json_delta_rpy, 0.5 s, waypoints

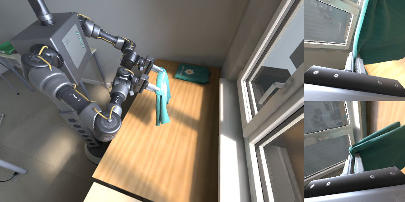R 572 -208 412, 88 -20 -42, -41 9 -91, 8. L 611 -31 412, 89 -20 -42, -41 9 -91, 7. Base. Camera 521 -779 963, 2 66 -75, 100 -7 -3

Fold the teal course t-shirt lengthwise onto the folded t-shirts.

{"right": {"position": {"x": 0.7, "y": 1.7, "z": 0.4}, "rotation": {"roll": -0.1, "pitch": -0.1, "yaw": 0.0}}, "left": {"position": {"x": -0.2, "y": 2.2, "z": 0.3}, "rotation": {"roll": 0.0, "pitch": -0.2, "yaw": -0.4}, "grip": 0.05}, "base": {"forward": 0.4, "left": 0.0, "turn_left": 11.1}}
